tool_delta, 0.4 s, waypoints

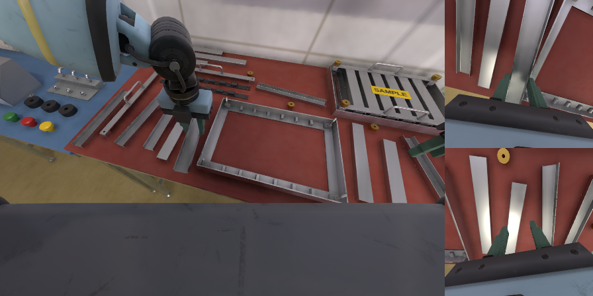R 520 332 180, 0 100 1, 100 0 -2, 45. L -81 338 258, 0 100 0, 98 0 -17, 35. Base. Head 0 60. Camera 419, 0 87 50, 100 0 0

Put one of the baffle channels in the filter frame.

R500499499 L500500499500500500492 B519456446 E500500
